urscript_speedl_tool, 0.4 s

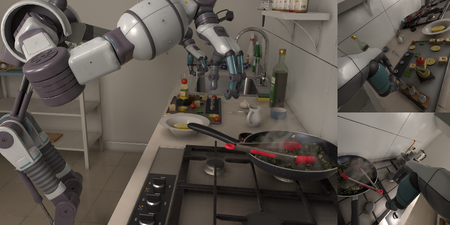R 148 211 846, -3 100 -2, 39 -1 -92, 76, tips 21 10 153, 30 106 155, 5 106 155. L 151 354 1652, 3 99 -10, -71 9 69, 2, tips 24 -42 133, 27 -75 135, 9 -54 93. Base. Camera 480, 0 32 95, 100 0 0

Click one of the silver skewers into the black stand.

speedl(in_tool([0.000, 0.000, 0.000, 0.00, 0.00, 0.00]), a=5) # right
rq_move(91) # right
set_thumb([0.000, 0.000, 0.000]) # right
set_index([0.000, 0.000, 0.000]) # right
set_middle([0.000, 0.000, 0.000]) # right
speedl(in_tool([-0.001, 0.001, 0.015, 0.00, 0.00, 0.00]), a=5) # left
rq_move(255) # left
set_thumb([-0.001, -0.006, 0.000]) # left
set_index([0.000, 0.015, 0.000]) # left
set_middle([0.000, 0.000, 0.000]) # left
set_base([0.000, 0.000, 0.000])
